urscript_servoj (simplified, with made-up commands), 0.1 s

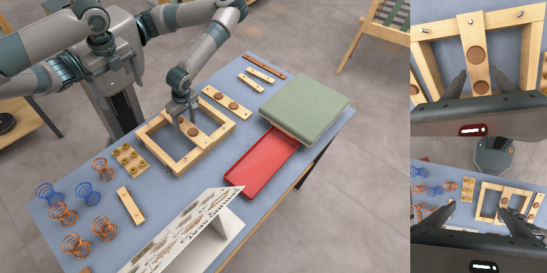R joints 137 37 -94 114 -46 97 -102, 415 -152 1192, 0 0 -100, 0 100 0, 128. L joints 115 18 -112 115 107 -69 87, 492 26 919, 0 0 -100, -4 -100 0, 72. Torso joints 612. Base. Camera 1018 -389 1771, -41 41 -82, 73 68 -2
right: servoj([2.3882, 0.6458, -1.6432, 1.9860, -0.8042, 1.6910, -1.7774])
right: rq_move(0)
left: servoj([2.0099, 0.3128, -1.9504, 2.0111, 1.8647, -1.1969, 1.5193])
left: rq_move(111)
set_torso([0.612])
set_base([0.000, 0.000, 0.0000])

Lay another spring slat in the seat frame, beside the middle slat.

left: servoj([2.0258, 0.3185, -1.9381, 2.0092, 1.8861, -1.2106, 1.5096])
